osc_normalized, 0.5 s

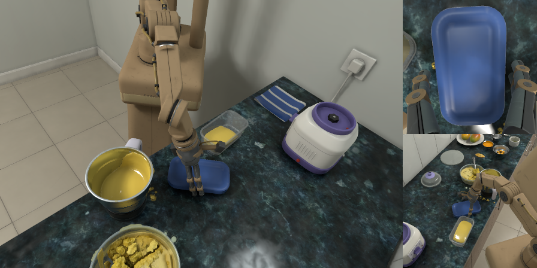R 467 186 31, 2 35 -94, 100 -4 0, 106, tips 0 -63 122, 10 63 123, -10 62 123. Camera 848 130 614, -66 7 -75, -3 99 13

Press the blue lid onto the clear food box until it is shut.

[-0.002, -0.003, -0.028, -0.006, 0.001, 0.012, -1.00, 0.000, 0.000, 0.000, 0.000, 0.000, 0.000, 0.000, 0.000, 0.000]
